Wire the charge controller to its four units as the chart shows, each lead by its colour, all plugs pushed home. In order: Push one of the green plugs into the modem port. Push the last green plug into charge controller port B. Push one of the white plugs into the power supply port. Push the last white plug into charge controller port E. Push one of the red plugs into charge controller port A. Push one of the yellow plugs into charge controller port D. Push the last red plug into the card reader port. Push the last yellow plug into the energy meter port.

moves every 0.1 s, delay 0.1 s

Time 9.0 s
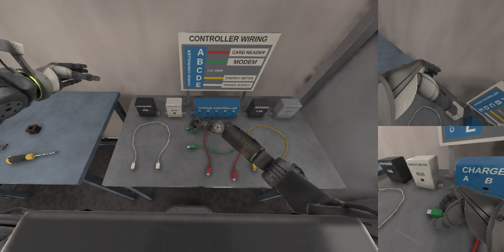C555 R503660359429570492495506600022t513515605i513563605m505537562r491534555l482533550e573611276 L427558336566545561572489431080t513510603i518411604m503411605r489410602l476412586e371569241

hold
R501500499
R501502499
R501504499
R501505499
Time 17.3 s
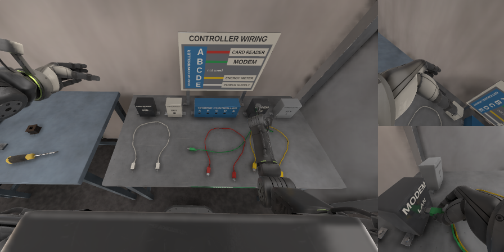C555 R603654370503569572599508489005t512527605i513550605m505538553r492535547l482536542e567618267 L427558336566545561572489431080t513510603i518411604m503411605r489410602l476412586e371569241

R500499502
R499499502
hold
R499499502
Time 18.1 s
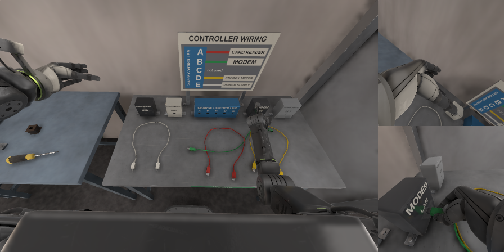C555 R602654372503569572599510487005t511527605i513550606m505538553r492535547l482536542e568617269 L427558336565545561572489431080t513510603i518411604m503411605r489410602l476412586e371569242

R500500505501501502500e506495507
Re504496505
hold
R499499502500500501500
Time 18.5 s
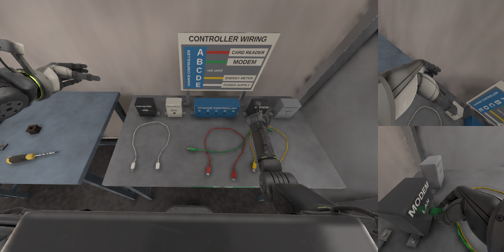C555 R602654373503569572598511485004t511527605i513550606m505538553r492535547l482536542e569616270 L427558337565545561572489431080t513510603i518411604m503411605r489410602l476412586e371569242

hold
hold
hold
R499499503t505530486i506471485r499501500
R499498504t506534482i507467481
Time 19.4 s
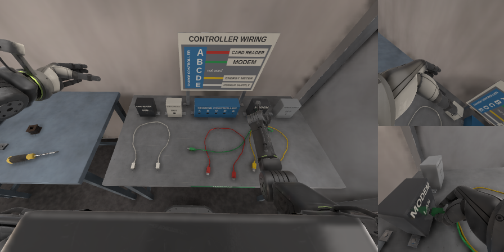C555 R602654374503569572598512485003t509529604i513551606m505538553r491536547l482536542e569615272 L427558337565545561572489431080t513510603i518411604m503411605r489410602l476412586e371569242

R498502506
R497501507
hold
R498500507
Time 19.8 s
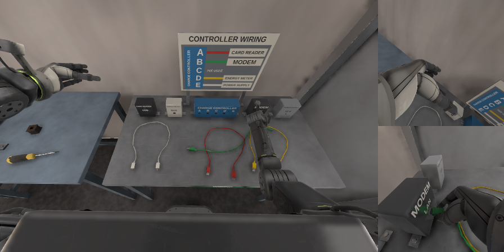C555 R602654375503569572598512485002t507530603i513552606m505538553r491536547l482536542e569615273 L427558337565545561572489431080t513510603i518411604m503411605r489410602l476412586e371569242

R498500506
R498500506
hold
hold
R498501505507499500500t511533482i508462477
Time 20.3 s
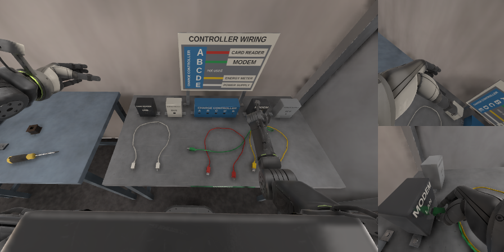C555 R602654375503569572598512485002t506531603i513553606m505538553r491536547l482536542e569615273 L427558337565545561572489431080t513510603i518411604m503411605r489410602l476412586e371569242

R497501505514499500500i508461477
R497502505520500500500
R497502505522500499500
R497502506523499499500
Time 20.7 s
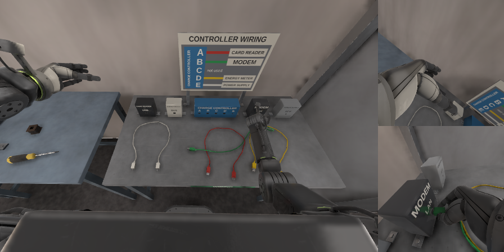C555 R602654375503559581598514486001t506533602i513554606m505538553r491536547l482536542e568617269 L427558337566545561572489431080t513510603i518411604m503411605r489410602l476412586e371569242

R497502506522499500500
R497502507516499500500
R497501507
hold
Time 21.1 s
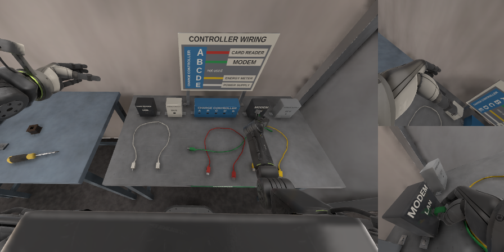C555 R601654375504541591598515489000t505534602i512555607m505538553r491536547l482536542e566619267 L427558337565544561572489431080t513510603i518411604m503411605r489410602l476412586e371569243

hold
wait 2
R497499508
R496498509
R496498511
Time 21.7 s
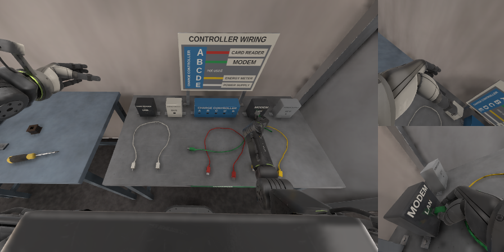C555 R601654376504540592598515489000t505535602i512556607m505538553r491536547l482536542e566619266 L427558337565545561572489431080t513510603i518411604m503411605r489410602l476412586e371569243

R496498512
R497498512
hold
hold
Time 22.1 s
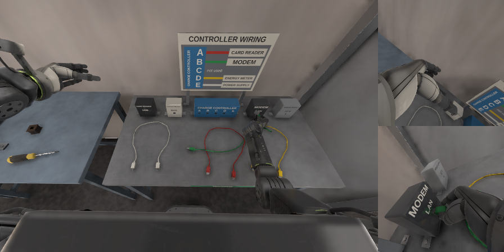C555 R601654376504540592598515489000t505536601i512557607m505538553r491536547l482536542e566619268 L427558337565544561572489431080t513510603i518411604m503411605r489410602l476412586e371569243

hold
R496498511
R496497512
R495497513
R496497514
R496497514502498500500
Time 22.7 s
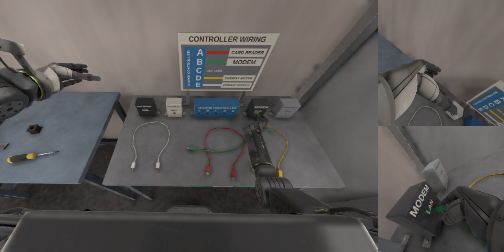C555 R600654377505540592598515488000t504537601i512558607m505538553r491536547l482536542e565618268 L427557337565544561572489431080t513510603i518411604m503411605r489410602l476412586e371569243

hold
hold
hold
R497498510
R496498510
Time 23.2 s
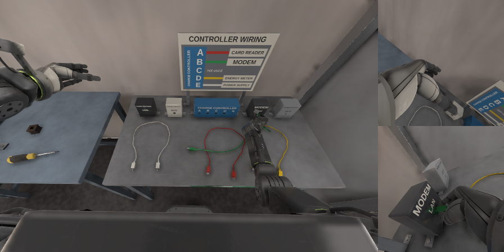C555 R600653378504540592598516489000t505537601i512559607m505538553r491536547l482536542e565618269 L427558337565545561572489431080t513510603i518411604m503411605r489410602l476412586e371569243

R496498511
R496498512
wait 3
R497498509t512523487i509457478
R498497507t511516493i507463485
R500497503t510512496i506468489
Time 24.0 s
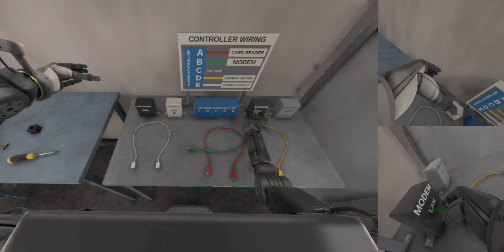C555 R600653378504539592598516489000t504537601i512559607m505538553r491536547l482536542e565618269 L427558337565545561572489431080t513510603i518411604m503411605r489410602l476412586e371569243

R501497499t510509498i505471491e507502493
R500497498t509508498i504475492
R499497497t509508498i504477493
Rt508508498i504479494
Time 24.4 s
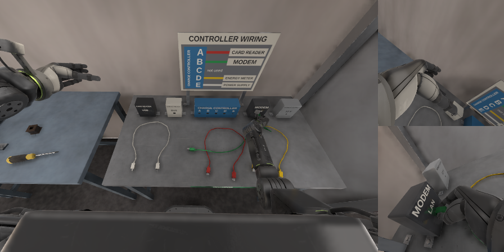C555 R601653375504539592598516490001t506534603i512557607m505538553r491536547l482536542e567619265 L427558337565545561572489431080t513510603i518411604m503411605r489410602l476412586e371569241

Rt507507498i503480494
Rt506506498i502481495
hold
Rt505506498i503482495
hold
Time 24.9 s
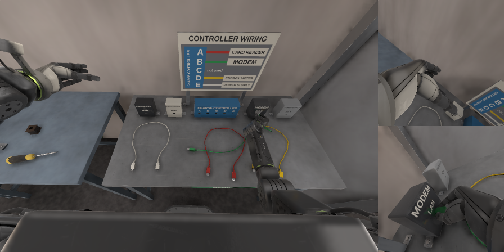C555 R600653375503539592598516490003t509532603i512557607m505538553r491536547l482536542e567619264 L427558336565545561572489431080t513510603i518411604m503411605r489410602l476412586e371569241

R499496498t504504499i502484496m500500501r500500501l500499501
R499494498t503497500i501492497m500500502l501498502
R499488496t503489501i501501498m500500505r500499504l501498505
R498480492t501485501i501505498m500499505r500498506l501498506
R495474485499497499500i500507499r500499504l500499506
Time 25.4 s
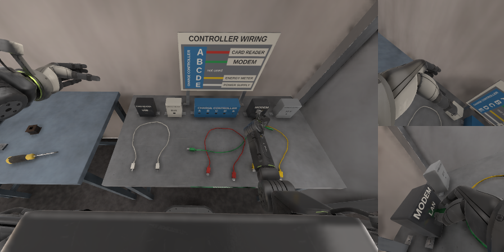C555 R600650374503538592598516490010t513524604i513556605m506537557r491535551l482533546e568619263 L427558336566545561572489431080t513510603i518411604m503411605r489410602l476412586e371569241

R489471477499492498500m500500502l500500503
R479476472498487497500i500502500m500500504r500500502
R469484470497482495500l500500501e520506458
R462493471496479494500
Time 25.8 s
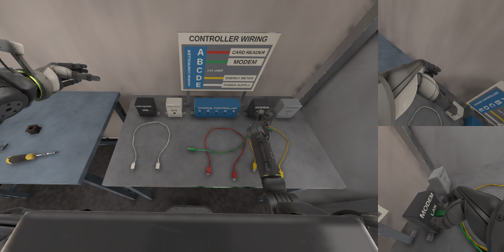C555 R595642367494541591599513501019t513517604i513562605m506537561r491534554l482533550e572622252 L427558336566545561572489431080t513510603i518411604m503411605r489410602l476412586e371569241

R458499473496477494500
R456503474496476494500r500499501
R455505475496476494500e523494472
R456506475496476494500
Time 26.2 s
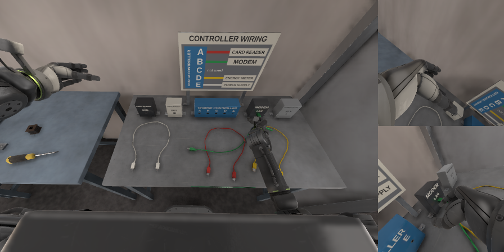C555 R580642359475546585597506525020t513517604i513562605m505537562r491534555l482533550e578622241 L427558336566545561572489431080t513510603i518411604m503411605r489410602l476412586e371569241

R456505475496476494500
R456505475496476494500
R456505476496475494500
R456506476496476494500e526487493
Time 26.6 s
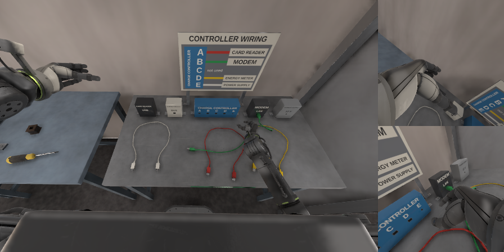C555 R565644351457552574587501549020t513517604i513562605m505537562r491533555l482533550e585619235 L427558336566545561572489431080t513510603i518411604m503411605r489410602l476412586e371569242

R456506476496476494500
R456506476496476494500
R456506476496476494500
R455505476496476494500
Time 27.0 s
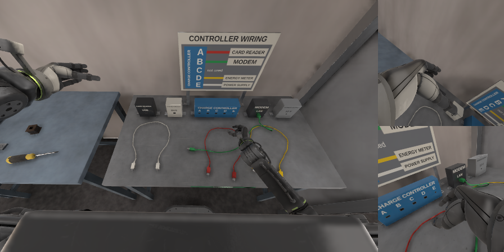C555 R550646343444559558571498570020t513517604i513562605m505537562r491533555l482533550e592615234 L427558337566545561572489431080t513510603i518411604m503411605r489410602l476412586e371569242

R455505476496476494500
R456506476496476494500
R456506477496476493500e516487520
R456508477495476493500
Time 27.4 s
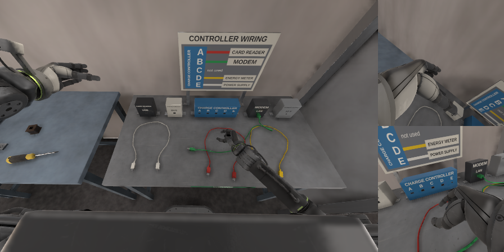C555 R535648335436565540551497586020t513517604i513562605m505537562r491533555l482533550e596612237 L427558337565545561572489431080t513510603i518411604m503411605r489410602l476412586e371569242

R457509477495476493500
R459511477495477494500
R463511479496479495500
R470511482497483496500
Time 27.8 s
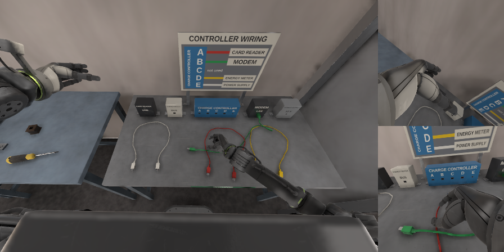C555 R521652328433572520528499596020t513517604i513562605m505537562r491533555l482533550e598610245 L427558336565545561572489431080t513510603i518411604m503411605r489410602l476412586e371569241

R477510486
R484507490499494499500
R491504494
hold
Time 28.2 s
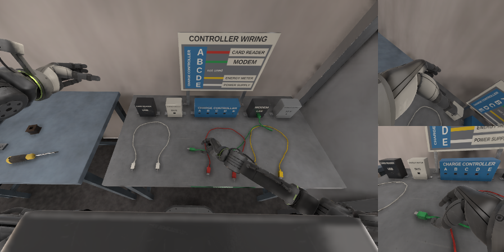C555 R515655324433573512518500598020t513517604i513562605m505537562r491533555l482533550e597611247 L427558336565545561572489431080t513510603i518411604m503411605r489410602l476412586e371569241

hold
hold
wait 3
R495501500499501500500t500503500i500497500
R489503500498502500500t500505500r500500499l501500499
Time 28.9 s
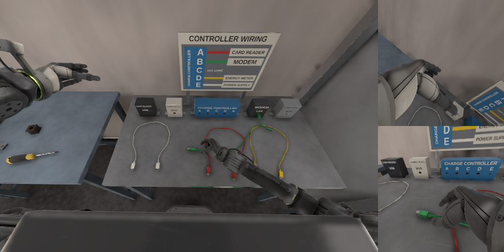C555 R514655324433573512518501598019t513517604i513561605m505537562r491533555l482533550e596611247 L427558336566545561572489431080t513510603i518411604m503411605r489410602l476412586e371569241

R482508501497504500500t500502500i500499500r501500500l501500500
R477511501496505500500t500501500i500499500
R479514501496505500500t500505499i500495499m500500499r500501499l500500499
R483513501t500501500i499500500m500500501r499500500l500501500e480511504
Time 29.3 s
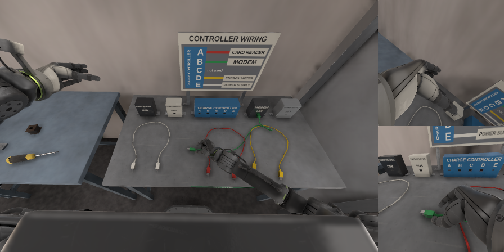C555 R508658324434574512523505597014t513521604i513559605m506537562r492534555l482533550e589616248 L427558336565545561572489431080t513510603i518411604m503411605r489410602l476412586e371569241

R489512501t500505499i500496499m500500499r500500499l500500499e487507503
R494509500t500498501i500501501m500500501r500500501l500500501e492504503
hold
hold
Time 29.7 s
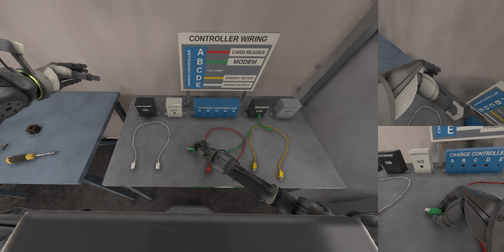C555 R505661325434574512524506597013t513522605i513558605m506537562r492534555l482533550e586617248 L427558336566545561572489431080t513510603i518411604m503411605r489410602l476412586e371569241

hold
hold
Rt500507500i500494500
hold
Rt500507500i500494500
